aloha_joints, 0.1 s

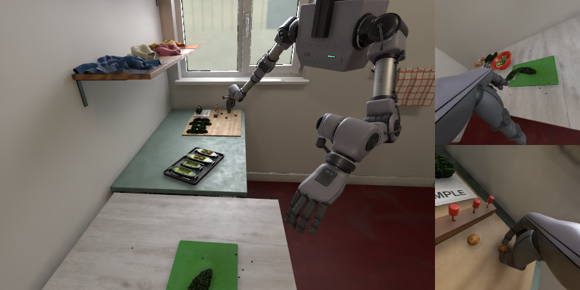R joints -34 50 49 24 -36 111, 19 -814 29, 0 0 -100, -36 -93 1, 7, tips 14 31 124, 22 62 125, 5 44 73, -11 40 65, -27 38 58. L joints 23 24 88 24 -74 -1, 592 425 239, 0 0 -100, -100 0 0, 96, tips 15 12 123, 26 -105 124, 5 -106 125, -16 -106 122, -40 -102 103. Torso joints 585. Base. Camera 1002 683 674, -44 -76 -47, -86 51 -3
[0.400, 0.412, 1.538, 0.416, -1.295, -0.014, 1.00, 0.015, 0.012, 0.123, 0.026, -0.105, 0.124, 0.005, -0.106, 0.125, -0.016, -0.106, 0.122, -0.040, -0.102, 0.103, -0.590, 0.872, 0.856, 0.413, -0.624, 1.930, 0.07, 0.014, 0.031, 0.124, 0.022, 0.062, 0.125, 0.005, 0.044, 0.073, -0.011, 0.040, 0.065, -0.027, 0.038, 0.058, 0.585, 0.000, 0.000, 0.000]

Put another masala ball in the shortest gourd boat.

[0.400, 0.412, 1.538, 0.416, -1.295, -0.014, 1.00, 0.015, 0.012, 0.123, 0.026, -0.105, 0.124, 0.005, -0.106, 0.125, -0.016, -0.106, 0.122, -0.040, -0.102, 0.103, -0.596, 0.875, 0.863, 0.414, -0.625, 1.934, 0.00, 0.016, 0.042, 0.121, 0.021, 0.051, 0.122, 0.005, 0.044, 0.071, -0.011, 0.040, 0.063, -0.027, 0.038, 0.056, 0.585, 0.000, 0.000, 0.000]
